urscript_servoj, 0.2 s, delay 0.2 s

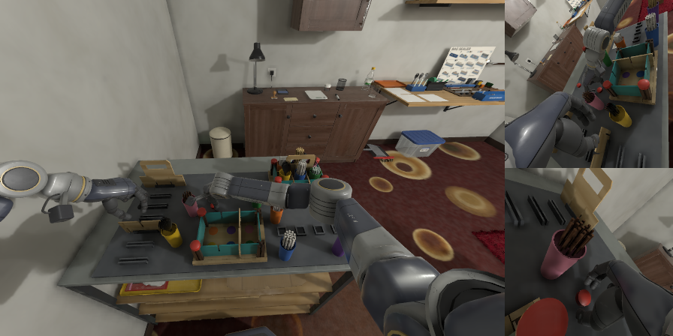R joints 3 69 -90 60 45 -51 47, 597 74 30, 0 0 -100, 92 39 0, 44, tips 15 17 124, 23 76 125, 7 76 125, -10 40 66, -22 39 59. L joints 74 82 -79 99 101 -70 -30, 466 272 209, 0 0 -100, -62 78 0, 22, tips 15 -28 124, 24 -66 126, 6 -65 125, -10 -41 66, -21 -39 59. Torso joints 598. Base. Camera 117 -12 647, 73 -12 -67, -16 -99 0
servoj([0.0593, 1.1973, -1.5790, 1.0465, 0.7799, -0.8881, 0.8232]) # right
rq_move(139) # right
set_thumb([0.015, 0.017, 0.124]) # right
set_index([0.023, 0.076, 0.125]) # right
set_middle([0.007, 0.076, 0.125]) # right
set_ring([-0.010, 0.040, 0.066]) # right
set_little([-0.022, 0.039, 0.059]) # right
servoj([1.2964, 1.4291, -1.3765, 1.7203, 1.7700, -1.2141, -0.5238]) # left
rq_move(197) # left
set_thumb([0.015, -0.028, 0.124]) # left
set_index([0.024, -0.066, 0.126]) # left
set_middle([0.006, -0.065, 0.125]) # left
set_ring([-0.010, -0.041, 0.066]) # left
set_little([-0.021, -0.039, 0.059]) # left
set_torso([0.598])
set_base([0.000, 0.000, 0.0000])

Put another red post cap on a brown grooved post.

servoj([0.0567, 1.1870, -1.5813, 1.0372, 0.7709, -0.8764, 0.8242]) # right
rq_move(142) # right
set_thumb([0.015, 0.020, 0.124]) # right
set_index([0.023, 0.074, 0.125]) # right
set_middle([0.007, 0.074, 0.125]) # right
set_little([-0.021, 0.039, 0.059]) # right
set_ring([-0.010, -0.040, 0.066]) # left
set_little([-0.021, -0.040, 0.059]) # left
